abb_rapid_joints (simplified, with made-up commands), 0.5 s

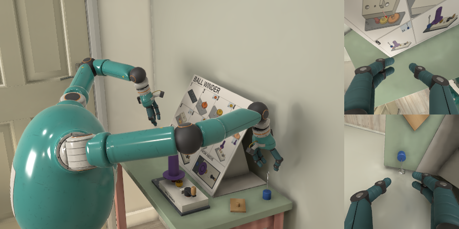R joints 99 49 -80 52 -81 73 91, 680 -233 1039, 30 13 -94, -40 92 0, 44, tips 0 -31 146, 12 30 147, -12 30 147. L joints 98 95 -73 131 -87 81 -54, 393 300 1069, 31 5 -95, -38 -91 -17, 31, tips 0 25 146, 12 -23 147, -12 -23 147. Torso joints 481. Base. Camera -35 -1433 1722, 27 90 -33, 96 -29 -3
T_ROB_R: MoveAbsJ [99.3,49.0,-80.1,52.5,-80.5,72.7,90.9], v10, fine, tool0;
T_ROB_R: g_MoveTo 44.3;
T_ROB_R: Set_thumb [0.0,-31.3,145.7];
T_ROB_R: Set_index [11.5,30.3,146.8];
T_ROB_R: Set_middle [-11.5,30.1,146.9];
T_ROB_L: MoveAbsJ [97.7,95.1,-73.2,131.4,-86.9,81.1,-54.2], v10, fine, tool0;
T_ROB_L: g_MoveTo 30.8;
T_ROB_L: Set_thumb [0.0,24.5,145.7];
T_ROB_L: Set_index [11.5,-23.5,146.5];
T_ROB_L: Set_middle [-11.5,-23.3,146.8];
Set_torso [481.0];
Set_base [0.0,0.0,0.0];

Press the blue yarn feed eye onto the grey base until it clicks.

T_ROB_R: MoveAbsJ [91.1,46.3,-81.6,52.6,-83.3,63.7,91.9], v200, fine, tool0;
T_ROB_R: g_MoveTo 42.0;
T_ROB_R: Set_thumb [0.0,-28.8,145.6];
T_ROB_R: Set_index [11.5,27.9,146.8];
T_ROB_R: Set_middle [-11.5,27.6,146.9];
T_ROB_L: g_MoveTo 30.4;
T_ROB_L: Set_thumb [0.0,24.0,145.9];
T_ROB_L: Set_index [11.5,-24.0,146.5];
T_ROB_L: Set_middle [-11.5,-23.8,146.4];
Set_base [-0.1,0.1,0.0];
